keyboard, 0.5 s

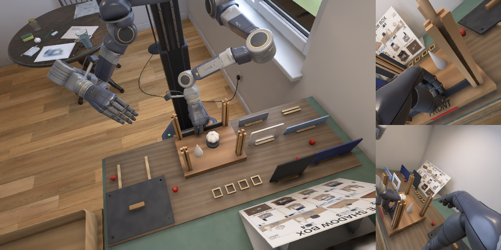R -291 552 481, 41 91 -2, 73 -34 -60, 96, tips 15 -12 123, 21 106 124, 4 106 125, -13 107 122, -28 104 102. L -51 785 542, 0 100 -2, -31 2 95, 2, tips 15 -38 124, 24 -54 125, 6 -55 125, -10 -43 56, -22 -42 51. Base. Camera 1708, -10 80 59, 99 12 0

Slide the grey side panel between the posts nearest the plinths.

L> d5 r79 w1 z16 thumb 0 7 0 index 0 -9 0 middle 0 -9 0 ring 0 0 3 little -1 1 3
